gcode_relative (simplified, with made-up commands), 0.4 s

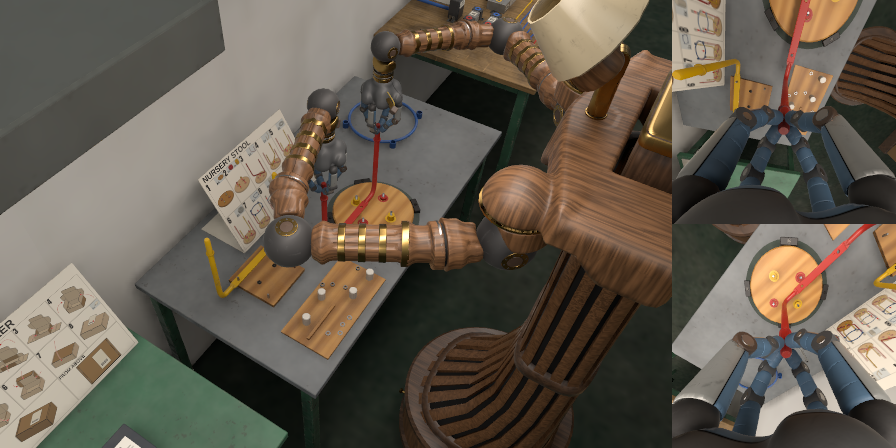R 633 -216 367, 0 0 -100, 100 4 0, 10, tips 0 -13 178, 17 -1 179, -2 17 180, -13 -1 178. L 634 97 367, 0 1 -100, -51 -86 -1, 11, tips 0 15 178, 16 0 178, 0 -15 179, -15 -1 178. Base. Camera -34 1094 1579, 35 -56 -75, -84 -54 1

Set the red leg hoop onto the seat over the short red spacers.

T1 G91 G1 X-15.7 Y-81.6 Z-4.7 A0.0 B0.0 C0.0 S0.0
T1 M100 (middle) 1.1 -0.8 -0.9
T2 G91 G1 X-14.9 Y-81.7 Z-4.8 A0.1 B0.0 C0.0 S0.0
T2 M100 (index) -0.2 -1.3 -0.2
T2 M100 (ring) -0.2 1.1 0.7
